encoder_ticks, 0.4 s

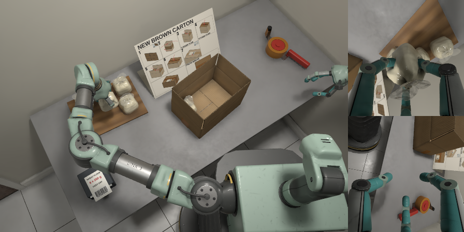R joints 93 65 -104 86 -69 73 146, 518 -321 210, 11 63 -77, 92 22 32, 66, tips 0 -41 147, 36 21 147, -35 20 146. L joints 104 71 -111 72 -107 90 73, 495 577 203, 14 -5 -99, -19 98 -7, 51, tips 0 33 146, 29 -15 146, -30 -18 147. Torso joints 418. Base. Camera -61 309 1252, 40 -2 -92, -4 -100 0
3107,2790,866,3022,1257,2882,3713,66,0,-41,147,36,21,147,-35,20,146,3231,2860,781,2866,830,3074,2882,51,0,33,146,29,-15,146,-30,-18,147,418,0,0,2048

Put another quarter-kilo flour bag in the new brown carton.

3105,2790,866,3022,1258,2880,3712,67,0,-41,147,36,21,146,-35,20,146,3349,2807,779,2993,775,3200,3039,37,0,26,144,17,-10,142,-17,-10,143,420,0,0,2048
